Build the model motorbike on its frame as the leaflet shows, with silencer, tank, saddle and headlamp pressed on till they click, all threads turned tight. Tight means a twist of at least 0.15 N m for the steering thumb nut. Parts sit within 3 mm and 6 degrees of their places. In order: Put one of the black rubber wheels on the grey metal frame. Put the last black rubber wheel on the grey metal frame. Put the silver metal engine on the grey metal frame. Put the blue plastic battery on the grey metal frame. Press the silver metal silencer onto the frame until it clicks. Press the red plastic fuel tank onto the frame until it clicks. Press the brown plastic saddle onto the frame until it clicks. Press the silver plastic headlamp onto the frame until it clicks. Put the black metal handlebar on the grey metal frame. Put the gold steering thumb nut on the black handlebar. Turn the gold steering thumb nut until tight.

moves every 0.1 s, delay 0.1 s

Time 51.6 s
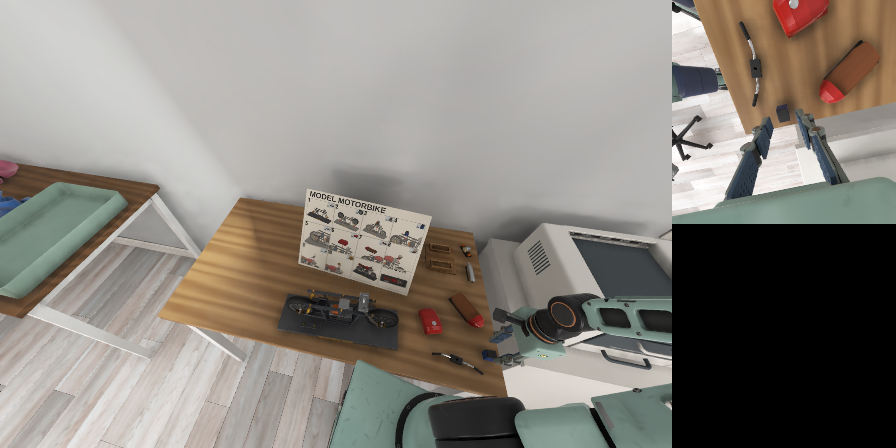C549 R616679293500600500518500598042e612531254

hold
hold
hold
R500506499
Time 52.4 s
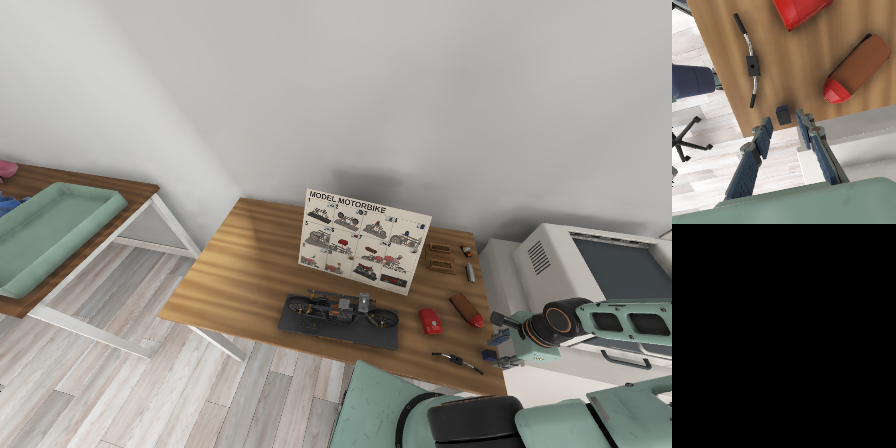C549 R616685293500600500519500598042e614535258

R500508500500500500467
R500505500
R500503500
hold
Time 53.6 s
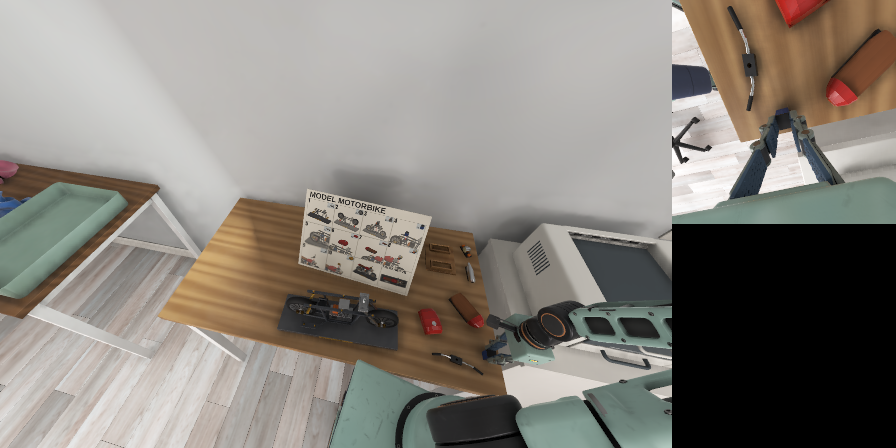C549 R616688293500600500519500598021e616537259

R498492501
R496483504500502500500
R485472511499506500500
R473464519499510500500
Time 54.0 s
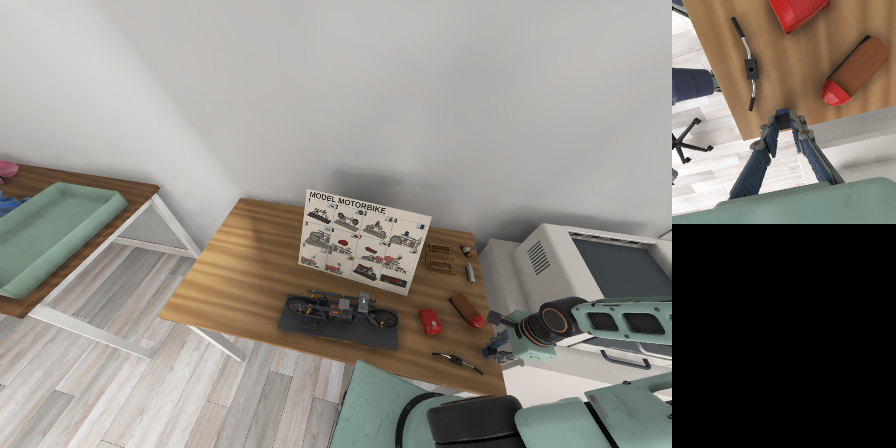C549 R611679296500600500525500597021e612531258

R463464525500514500500
R457466527500516500500
R453469528500518501500
R451472527500518501500e470481513
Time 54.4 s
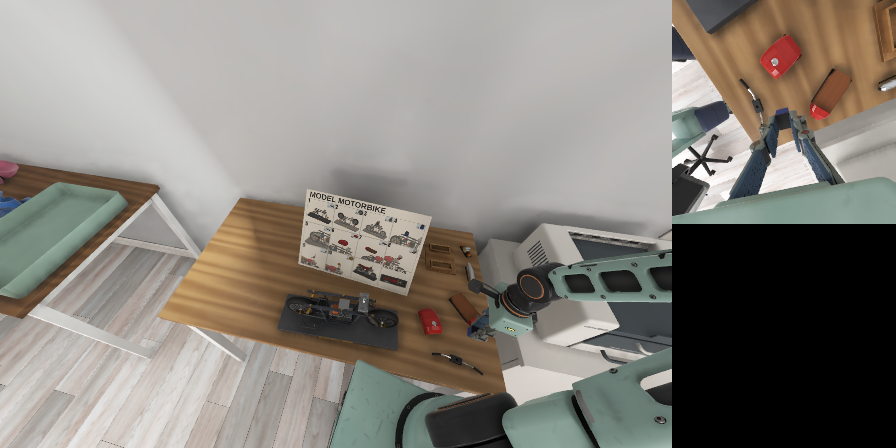C549 R592664308501600500548499588021e597518265

R450474525499518501500
R449476524500519501500
R446477523500520501500
R446478520500520501500
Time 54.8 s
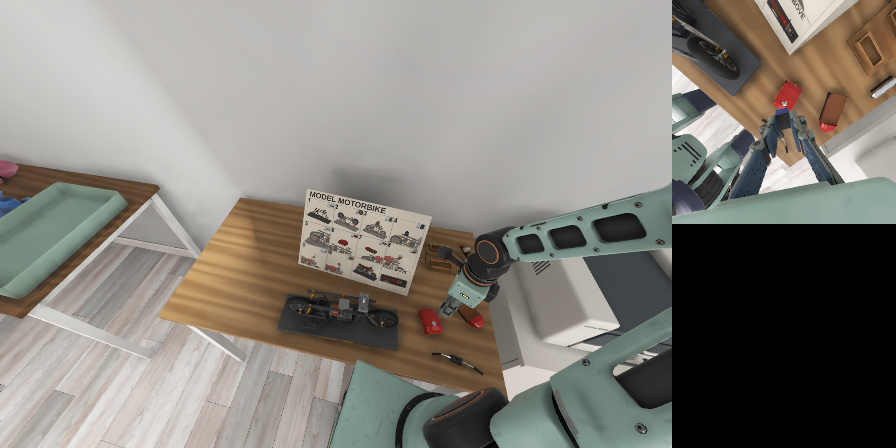C549 R572654317501600500569500573021e582510271

R445479518500520501500
R443481516500520501500
R443483513500520500500e472493509
R442484511500520500500
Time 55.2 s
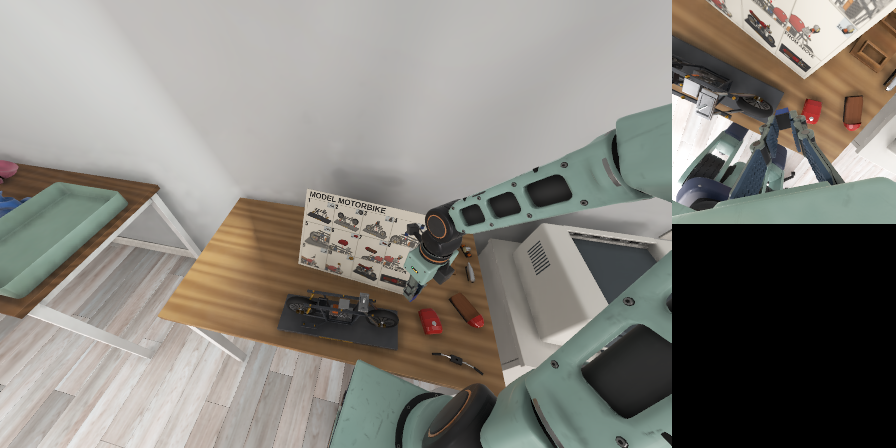C549 R546645324501600500588499548021e567506275

R441486508500521501500
R439488505500521501500
R438492502500521501500
R439495499500521501500
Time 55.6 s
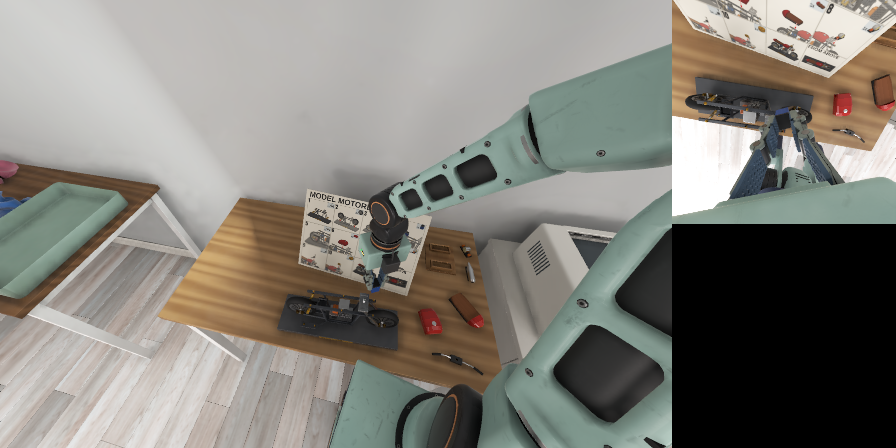C549 R516640326501600500599499515021e554505279

R440501496501521500500
R441507494501520500500
R451517494500516501500
R466523495500512501500e480515525
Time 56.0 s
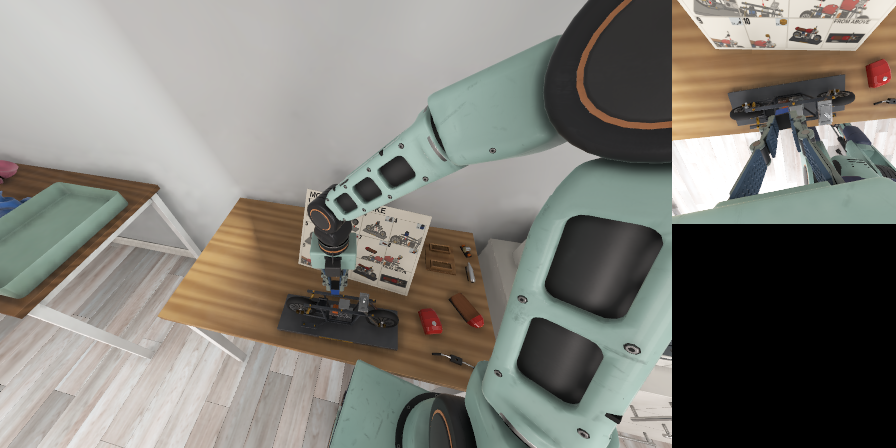C549 R495643324501600500599499490021e541508288

R482522497500507501500
R493516498
R499508499
R500502500
